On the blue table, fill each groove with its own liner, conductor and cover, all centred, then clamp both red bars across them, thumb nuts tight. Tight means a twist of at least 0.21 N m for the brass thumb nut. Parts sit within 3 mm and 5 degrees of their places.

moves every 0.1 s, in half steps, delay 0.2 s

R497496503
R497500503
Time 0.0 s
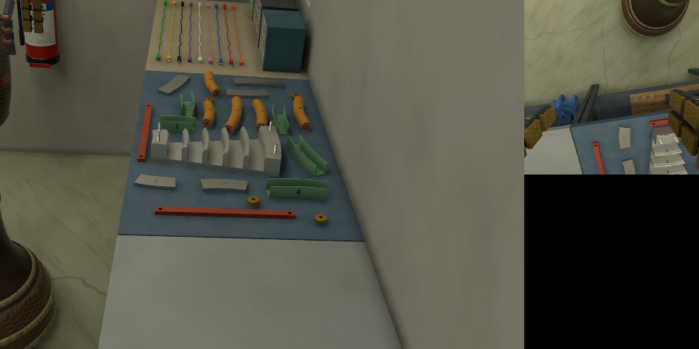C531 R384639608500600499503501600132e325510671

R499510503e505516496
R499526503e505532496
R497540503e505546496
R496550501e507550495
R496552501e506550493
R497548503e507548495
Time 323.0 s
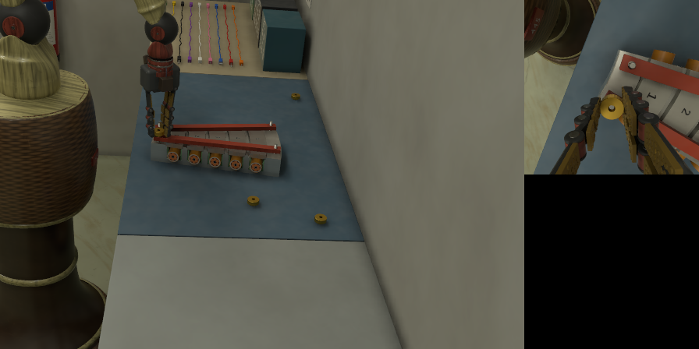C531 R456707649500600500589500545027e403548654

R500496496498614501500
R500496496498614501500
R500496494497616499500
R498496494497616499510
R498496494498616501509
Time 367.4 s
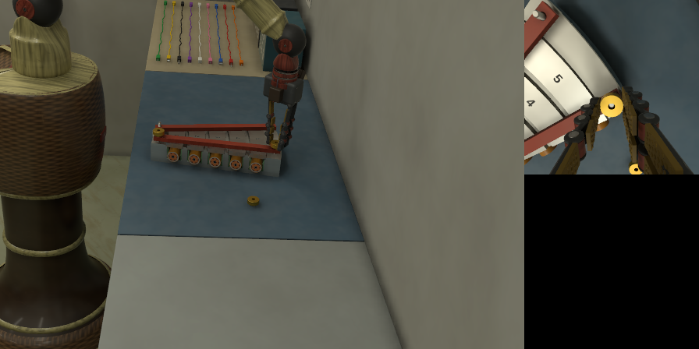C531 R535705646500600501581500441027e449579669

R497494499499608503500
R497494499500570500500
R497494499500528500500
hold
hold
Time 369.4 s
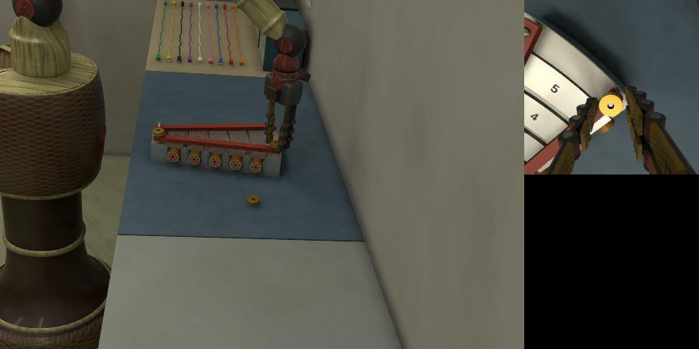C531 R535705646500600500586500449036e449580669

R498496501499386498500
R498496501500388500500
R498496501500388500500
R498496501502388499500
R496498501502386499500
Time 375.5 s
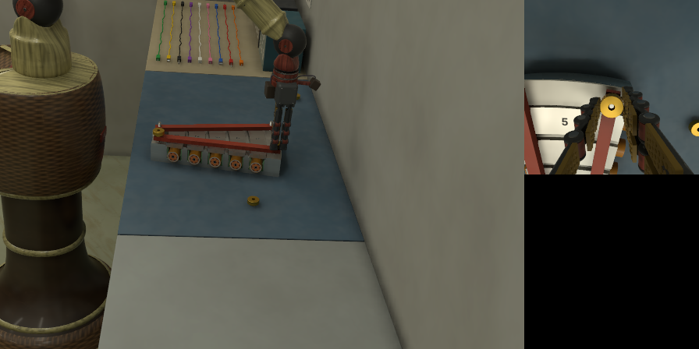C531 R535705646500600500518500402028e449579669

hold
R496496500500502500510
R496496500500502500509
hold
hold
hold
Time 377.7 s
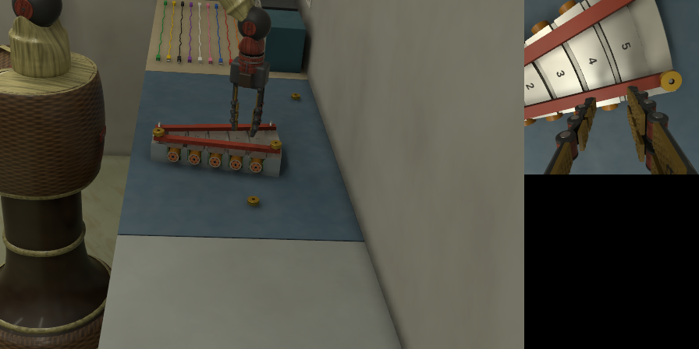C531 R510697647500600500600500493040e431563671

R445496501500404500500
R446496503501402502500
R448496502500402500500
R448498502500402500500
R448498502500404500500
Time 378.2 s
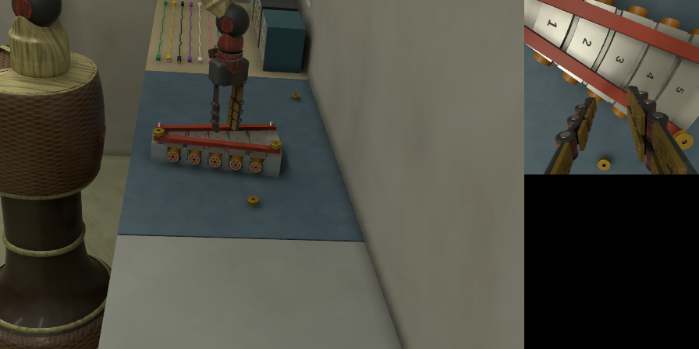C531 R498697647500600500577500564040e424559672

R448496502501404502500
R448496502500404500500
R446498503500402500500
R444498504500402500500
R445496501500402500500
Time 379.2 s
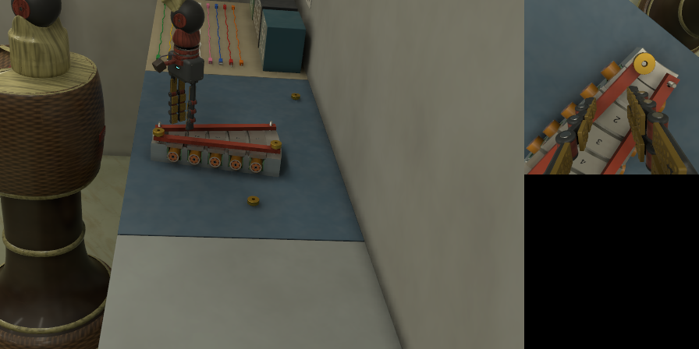C531 R471697648501600500426501567040e407551675

R433512504500410500500
R448522502500434500500e494500496
R468524501498462501500e510506492
R487518500499484503500e516506492
Re509506497
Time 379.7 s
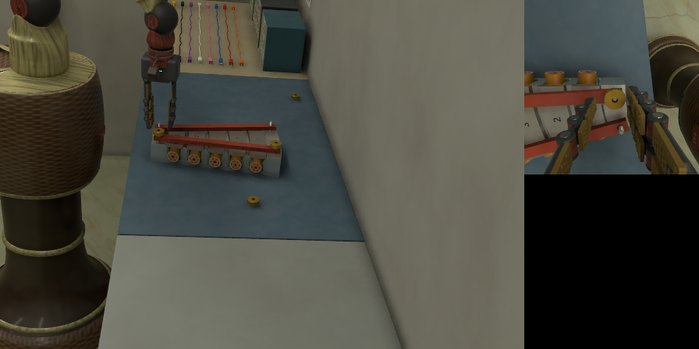C531 R456701648501600500400501502040e399548676

R498498501500500500500
hold
hold
hold
R501506502
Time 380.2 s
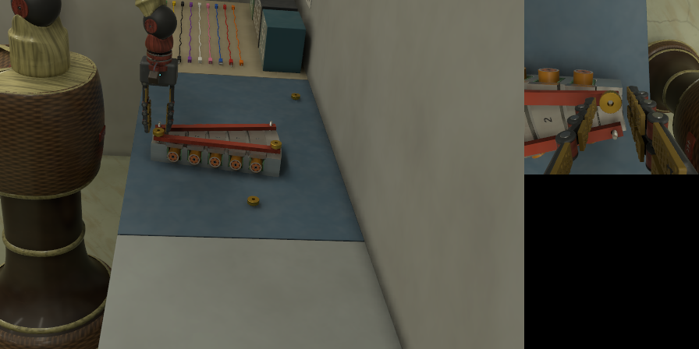C531 R455703649500600500400500498040e400549675

R501514504
R499518503
R498514501
hold
R498500501
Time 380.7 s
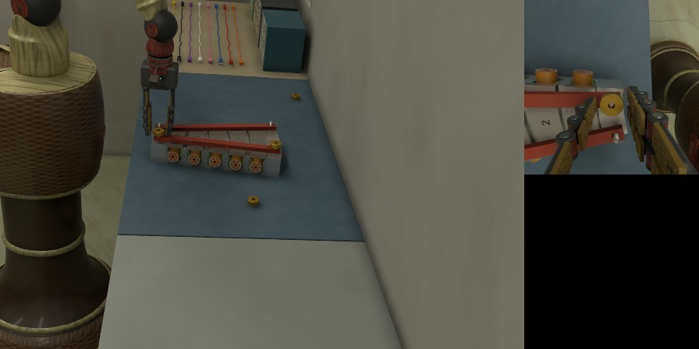C531 R456706649500600500400500498040e403551674

hold
R498498501500500500479
hold
hold
hold
hold
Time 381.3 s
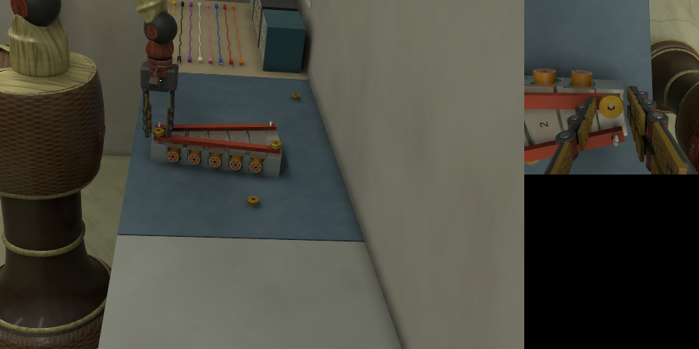C531 R456707649500600500400500498039e403551674

hold
hold
hold
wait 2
R496496501500544500500
R496496501500586500500
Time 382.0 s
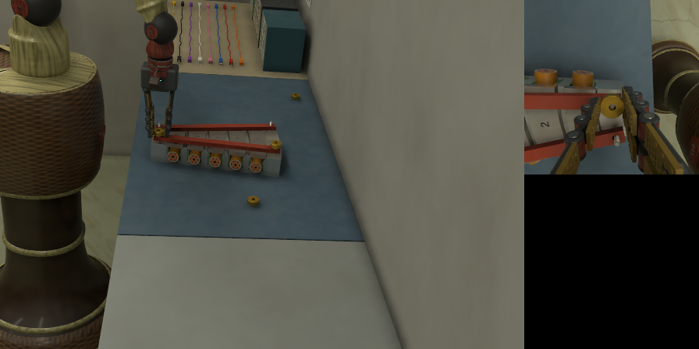C531 R456707649500600500400500498027e403551674

R496496501500610500500
R496496501500612500500
R496496501501612502500
R496496501501612502500
R496496501501612502500
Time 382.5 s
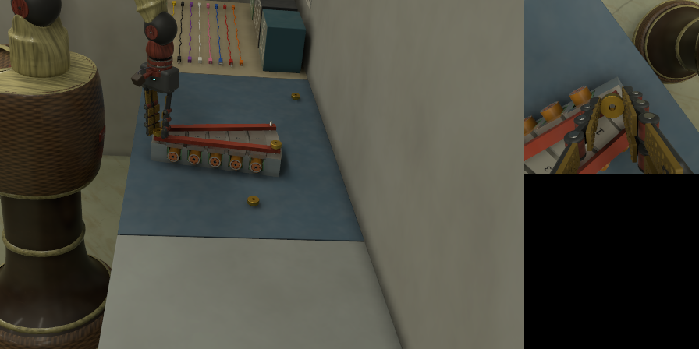C531 R456707649501600500420501560027e403551674

R496496501501612502500
R496496501501612502500
R497496503500612500500
R499496503498612501500
R501496502498610501500
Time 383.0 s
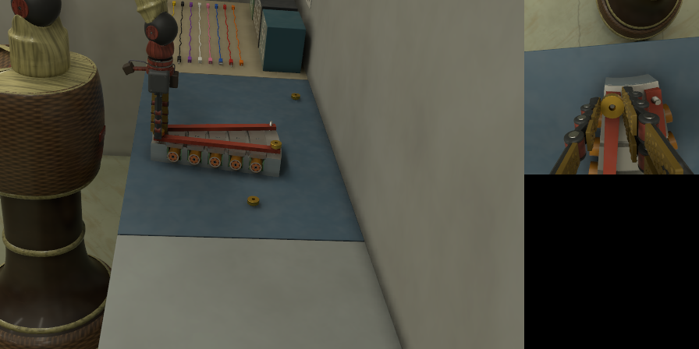C531 R456707649500600500504500600028e404551674

R502496499500610500500
R499496498500612500500
R499496498500614500500
R499496498500614500500
R499496498498612501500
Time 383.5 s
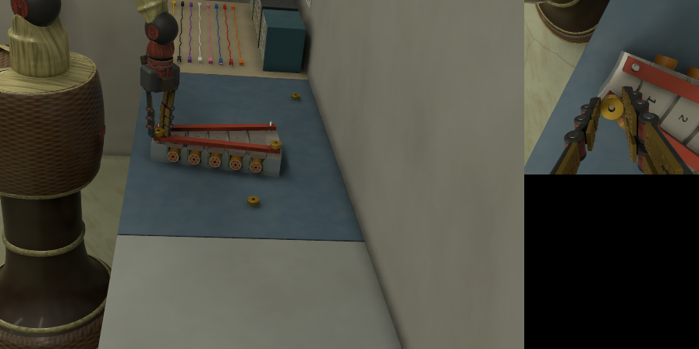C531 R456707649499600500584501554027e404551674

R499496496498612501500
R497496499498612501500
R498496501500614500500
R498496501498612501500
R497496499498612501500
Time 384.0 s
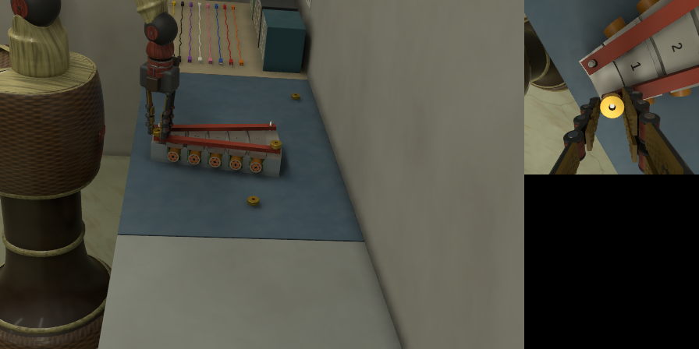C531 R456707649500600501592501460028e404551674

R496496500498612501500
R498496501500606500500
R497496499500576500500
R496496500500544500500
R494496500501524502500
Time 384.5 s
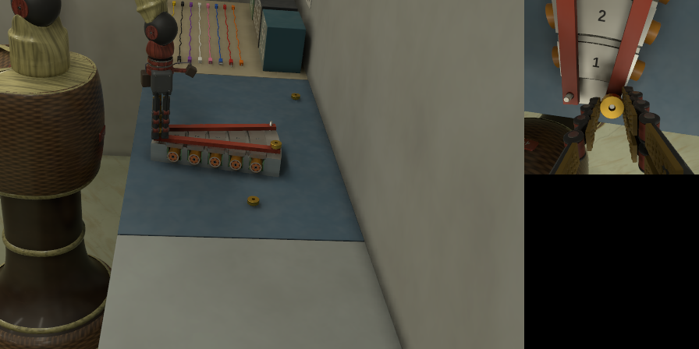C531 R456707649500600500520500402028e404551674

R494496500501518502500
R496496501501512502500
R496496501500506500500
hold
hold
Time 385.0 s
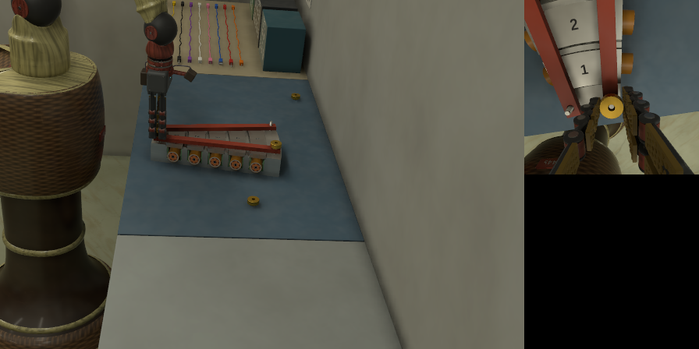C531 R456707649500600501496501400028e404551674

R496496501500502500510
R496496501500500500509
hold
hold
hold
hold
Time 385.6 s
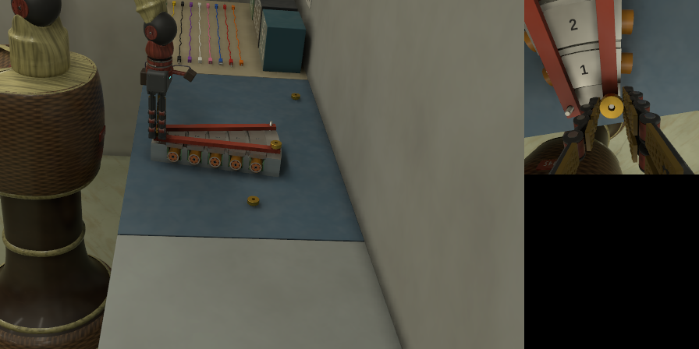C531 R456707649501600500495500400031e404551674

hold
hold
R498498501500500500482
hold
hold
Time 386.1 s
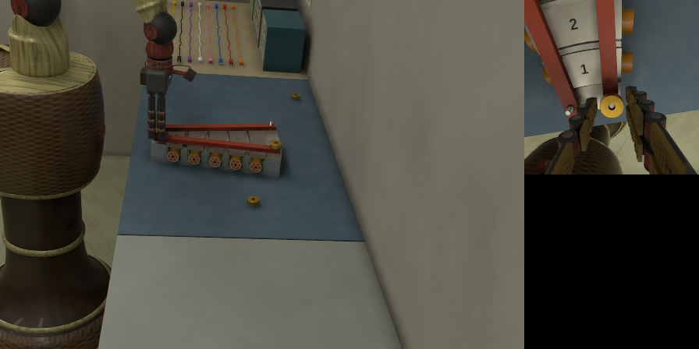C531 R456706649500600500495500400036e404550674

R498496501
hold
hold
R498496501500506500500
R498496501500514500500
R500496500500516500500
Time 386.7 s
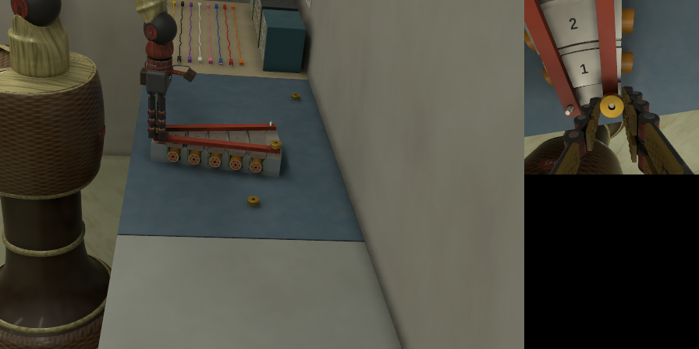C531 R456707649500600500495500400027e404551674

R500496500500510500500
hold
hold
R500496500500502500510
hold
hold
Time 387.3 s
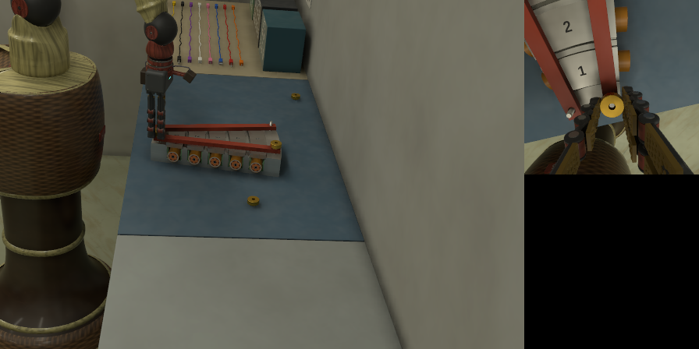C531 R456707649500600500488500401027e404551674

hold
hold
hold
hold
hold
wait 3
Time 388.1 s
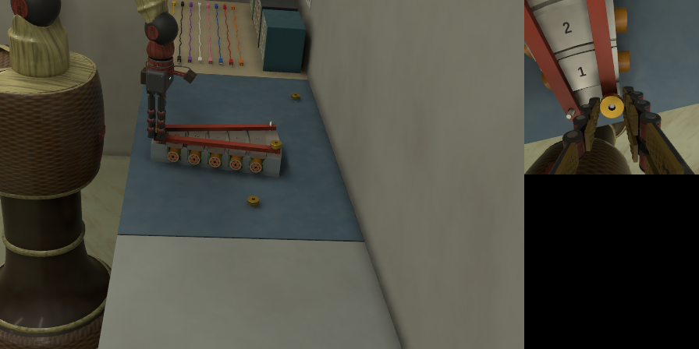C531 R456706649500600500487500401033e404551674

hold
hold
R503470507499492498508
R513448519499480498500
R536448546502452499500
R558472575503426501500
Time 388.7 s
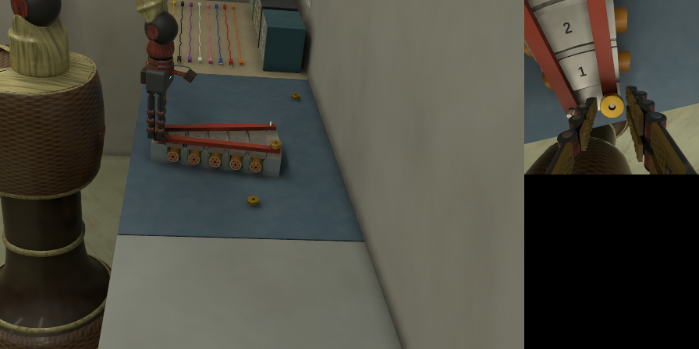C531 R456705649500600500488500401037e403550674

R573490588500408500500
R573496588500404500500
R566496584502404499500
R562496579504404499500
R560498576504404499500
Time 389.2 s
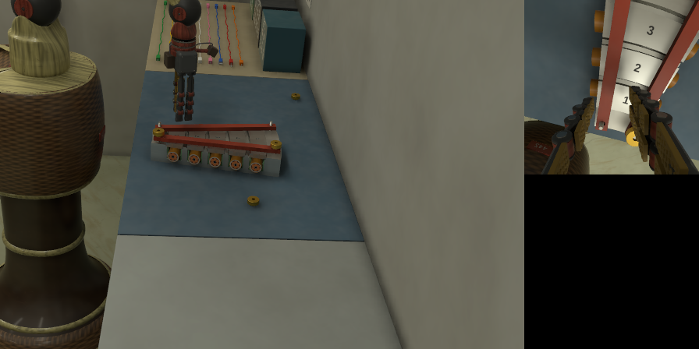C531 R471698666499600499549500413045e406549682

R560498574504402499500
R559498572504402499500
R556498571504404499500
R556498569502404499500
R555498567502404499500
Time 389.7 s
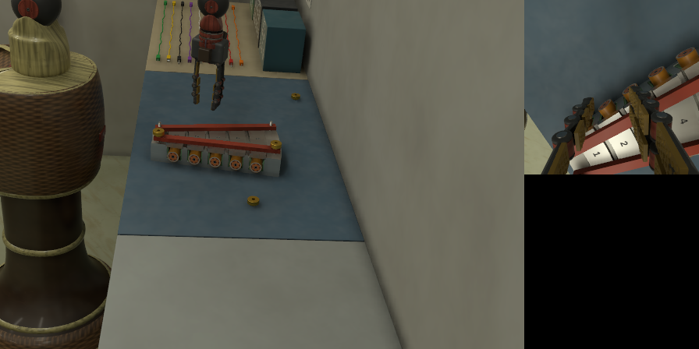C531 R486698686499600499598501479045e416552689

R555498567504404499500
R554498565504404499500
R554496565504404499500
R552498566502404499500
R554498565502404499500
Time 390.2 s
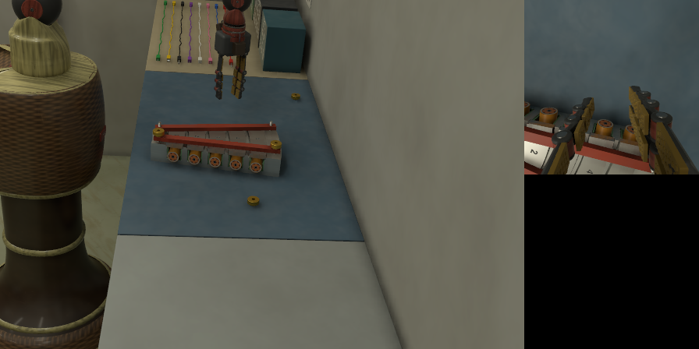C531 R501698703499600499581501559045e425557697

R554498565501404497500
R554496565503404497500
R552496564504404499500
R554496565502404499500
R555498567502404499500
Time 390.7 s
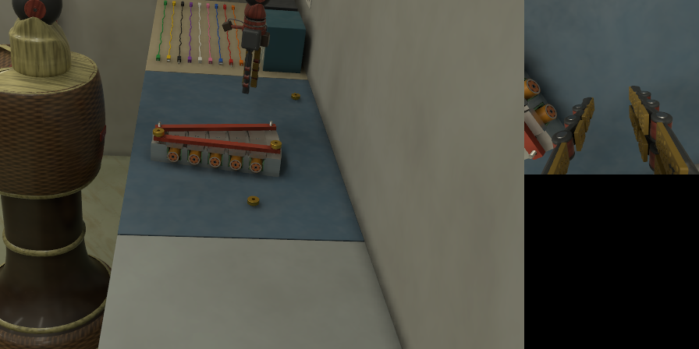C531 R515698721499600499509501600045e435564705

R556498569502404499500
R558496570504404499500
R559496572503406497500
R560496574503406497500
R563498577501404497500
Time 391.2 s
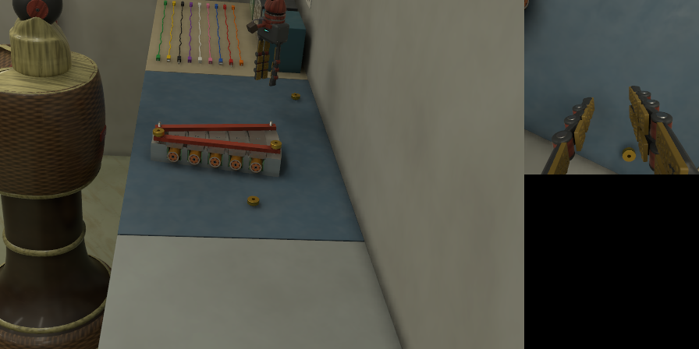C531 R531698740499600499426500567045e446576716

R566500580502404499500
R567512582502404499500
R564528579504410499500
R551556562503428497500
R532572541503450497500
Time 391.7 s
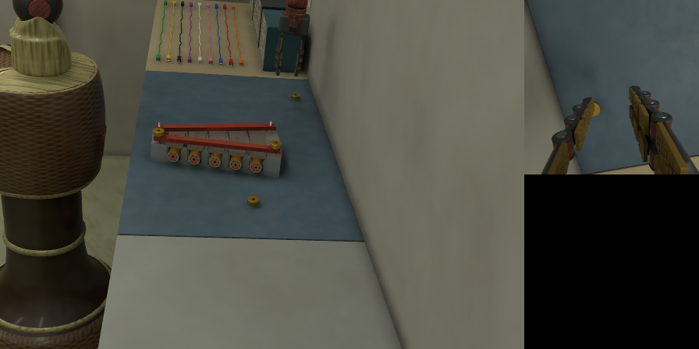C531 R547699759499600499400499498045e456590725

R513572519501474497500
R504554505
R499528498
R497508497
hold
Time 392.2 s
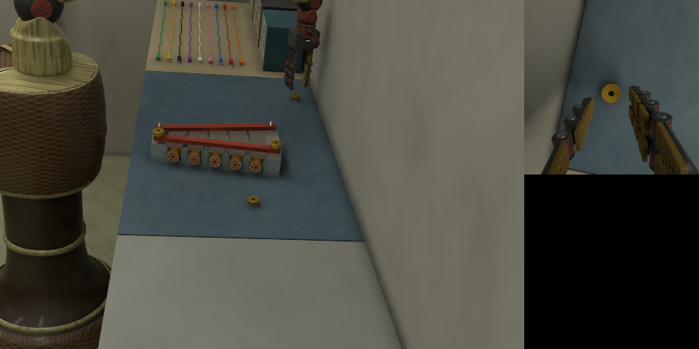C531 R555716769499600499409499459045e463610732

hold
hold
hold
hold
R496494495
hold
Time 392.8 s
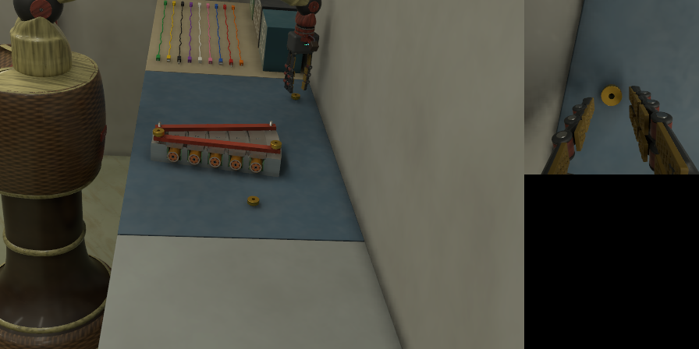C531 R555717769500600500408500460045e463610732

R496494495
hold
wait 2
R499514496
R500532494
R498538494
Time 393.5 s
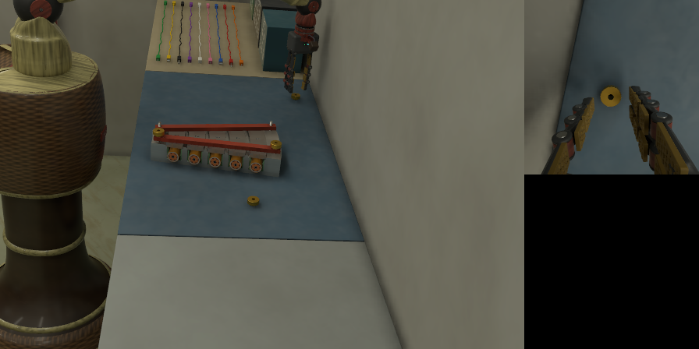C531 R555717769500600500408500460045e463609731

R499526496
R497510499
hold
hold
R497494497502500499474
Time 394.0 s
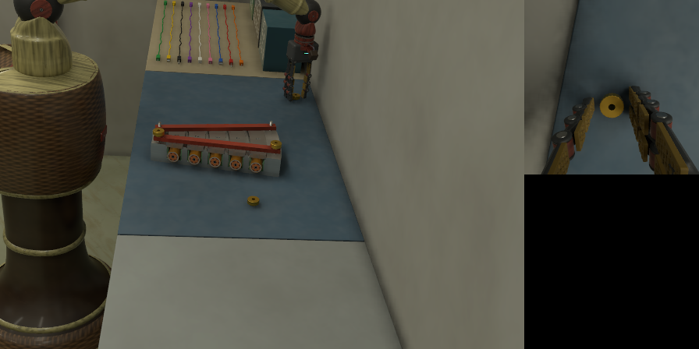C531 R556724768500600499408500460045e465614732

hold
hold
hold
hold
hold
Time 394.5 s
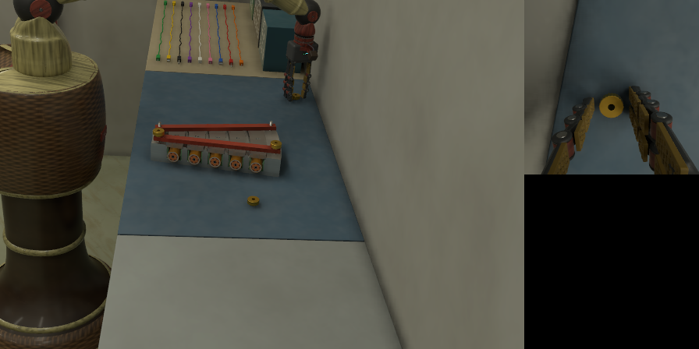C531 R555724768500600500408500460045e465613731

hold
hold
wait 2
R497492499
R497464499
R497430497
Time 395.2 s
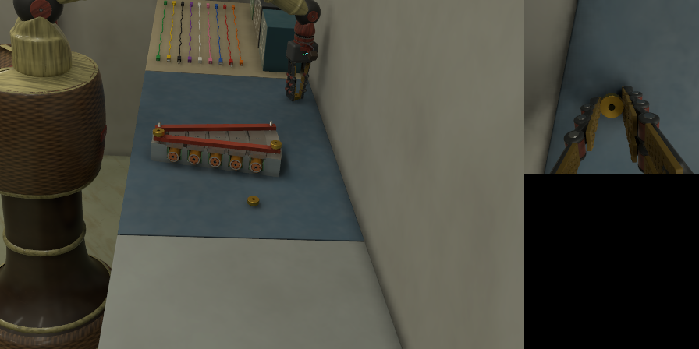C531 R555724768500600500408500460027e465613731

R497396493499494498500
R492386484500486500500
R490384467500480500500
R484394446501478502500
R477418421501476502500
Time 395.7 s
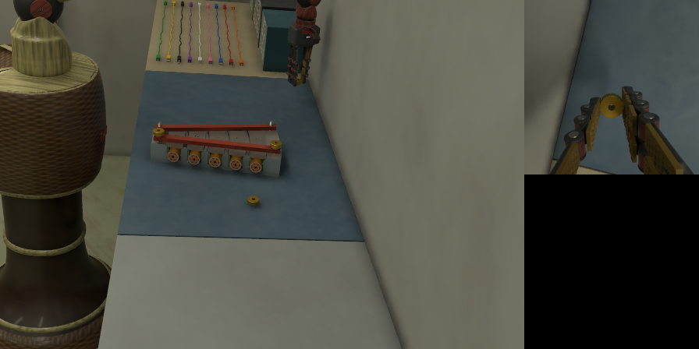C531 R555707767501600500410501456027e461602730

R472442402501474502500
R469468388498474501500
R467484384498472501500
R465494383498472501500
R467496382500472500500
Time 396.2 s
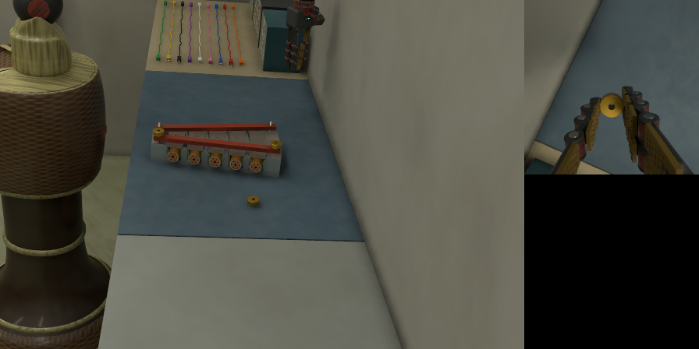C531 R550689747501600501422501438027e454583718

R467494382500472500500
R467496382498472501500
R467496384498472501500
R466496385498474501500
R467496382500476500500
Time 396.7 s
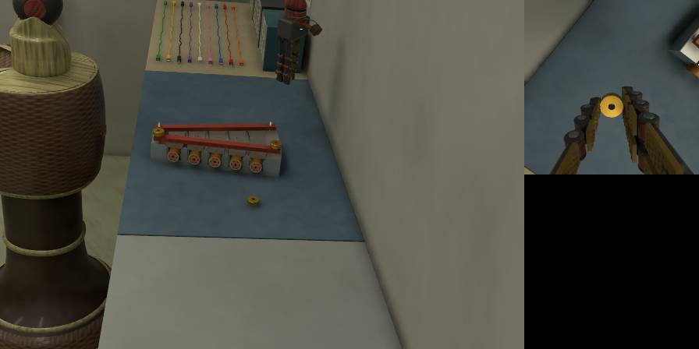C531 R542689718501600501440501420027e447573703

R467496384500476500500
R468500392500478500500
R474504407498482501500
R480514435498490501500
R488522462498494501500
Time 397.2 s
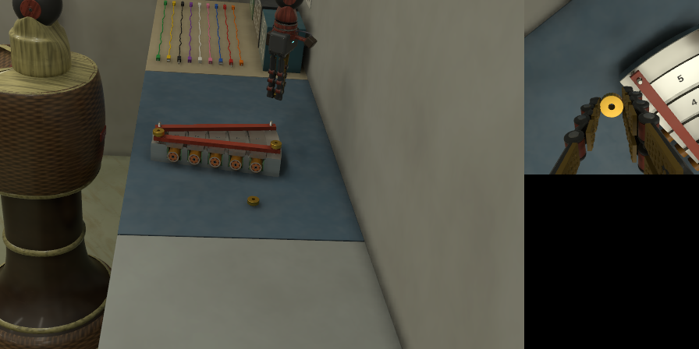C531 R534689689501600501458502409027e442567690

R494516483
hold
hold
hold
hold
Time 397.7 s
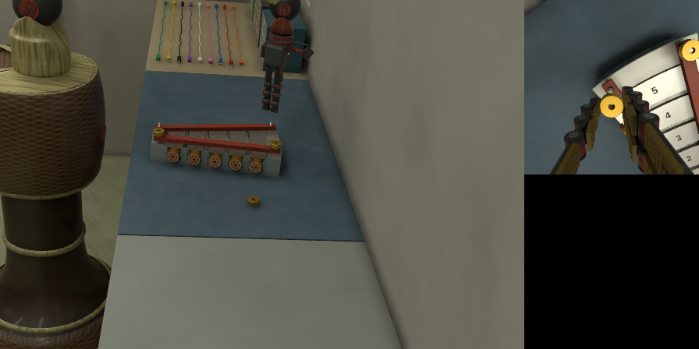C531 R532693679500600500463500407027e442568686

hold
hold
R498498501
hold
hold
hold
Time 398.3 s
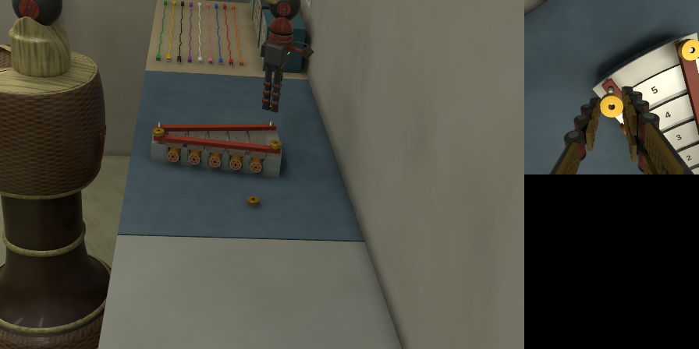C531 R532693679500600500463500407027e442568686

R499520498
R501542497
R499548498
R502530499
R497516499
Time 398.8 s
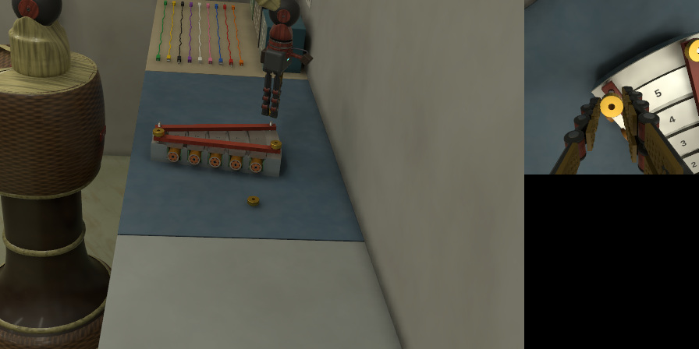C531 R532699679500600500463500407027e444571686

R496510500
R496506500
hold
hold
hold
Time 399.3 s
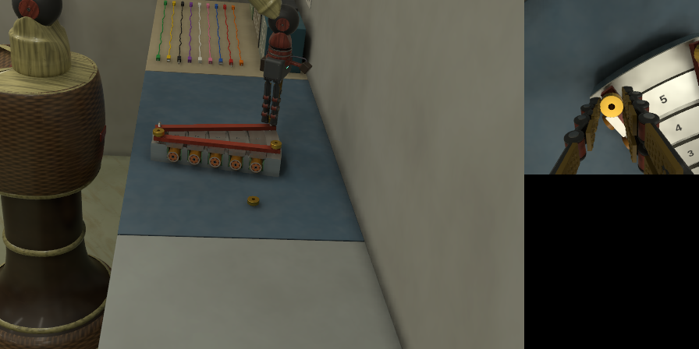C531 R532704679500600500463500407027e446573686

R497502499
R497510499500508500500
R497510499500546500500
R499506498500586500500
R499506498500610500500
R499506498500616500500
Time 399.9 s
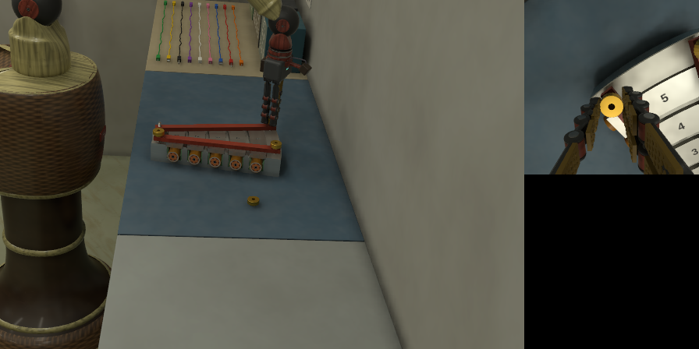C531 R532704679500600500453500412027e447574686

R499506498498618501500
R499506498498618501500
R499506498500618500500
R499506498500618500500
R499506498500618500500
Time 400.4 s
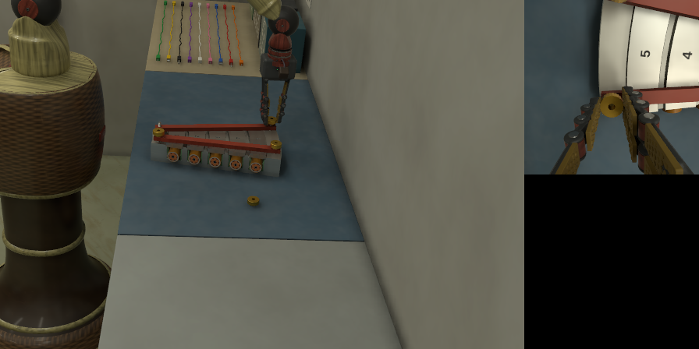C531 R532704679500600499400500491027e447574686

R500506500500618500500
R500506500499618498500
R501506497499616498500
R501506497499616498500
R501504497500618500500
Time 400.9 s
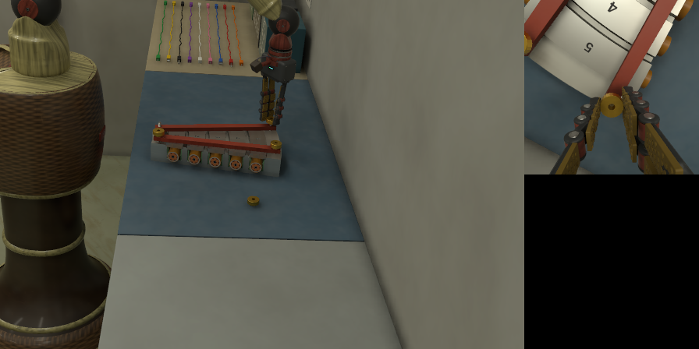C531 R532704679500600500440500580027e447574686

R501504497500618500500
R501504497500618500500
R499504498497618499500
R499502498497618499500
R499502498499618498500
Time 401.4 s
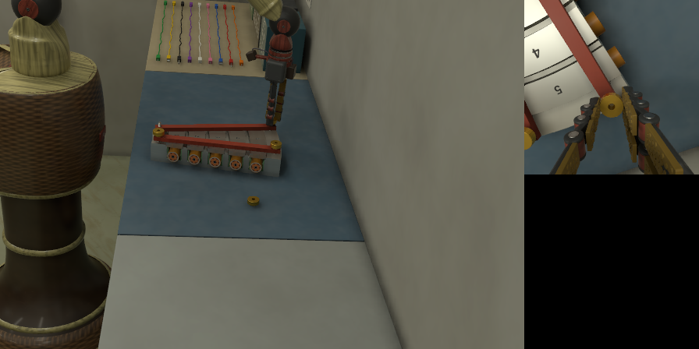C531 R532705680499600500536500593028e448575686

R499502496500618500500
R499502496500616500500
R499502496500616500500
R499502498497618499500
R499502498498618501500
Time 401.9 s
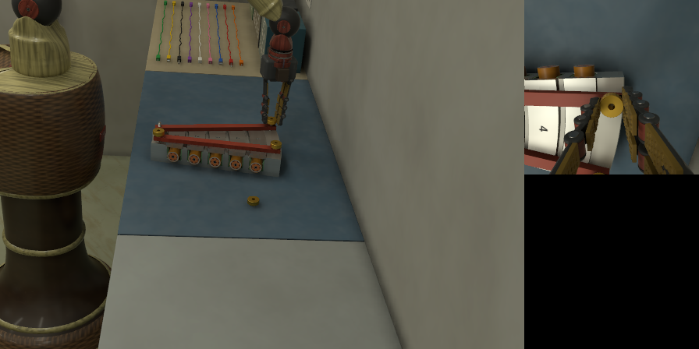C531 R532705680499600500598501518027e448575686

R499502498498618501500
R499502496500618500500
R499502496499618498500
R499502498500610500500
R499502498500572500500
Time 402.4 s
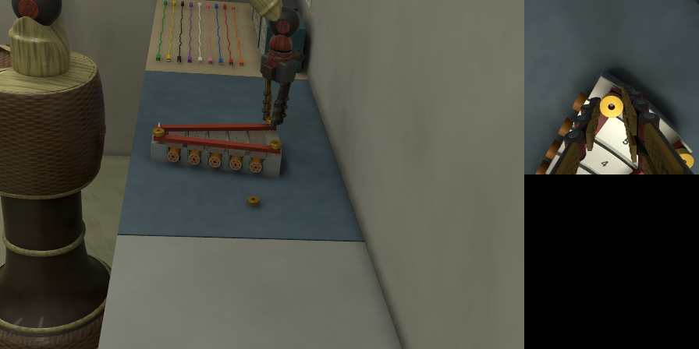C531 R532705680500600501567501426027e447574686

hold
hold
hold
R499502498500502500510
R499502498500502500509
hold
